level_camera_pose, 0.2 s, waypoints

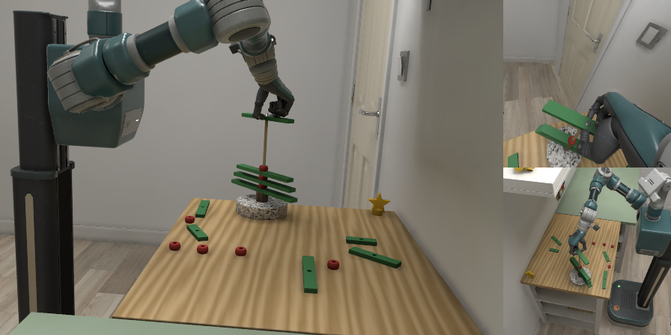R 48 157 1339, -17 96 21, 77 0 64, 10, tips 17 28 106, 18 63 108, 7 44 67, -10 42 59, -22 40 54. Base. Camera 409, 1 21 98, 100 -5 0
R512539585483596521577500564010t500500500i500500500m500500500r500500500l500500500 B500500500

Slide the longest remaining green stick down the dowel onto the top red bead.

R512543585483596521577500564008t500501499i501496498
